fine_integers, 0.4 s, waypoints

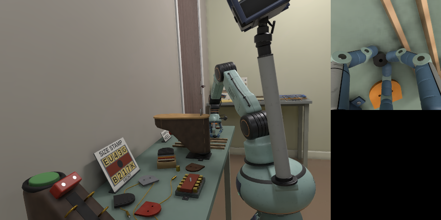R 200 -449 20, 1 29 -96, 89 43 14, 21, tips 0 -24 147, 8 5 141, -18 13 146. Base. Camera 89 1107 485, 27 -95 -17, -96 -26 -8
20043,-44863,1997,-15575,-25265,-3886,2099,0,-2391,14651,786,454,14058,-1847,1284,14649,0,0,0

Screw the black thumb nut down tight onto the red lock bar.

20037,-44865,1906,-15575,-25265,-3891,4104,0,-2942,14659,2439,1367,14564,-2531,1534,14648,-6,-9,-1
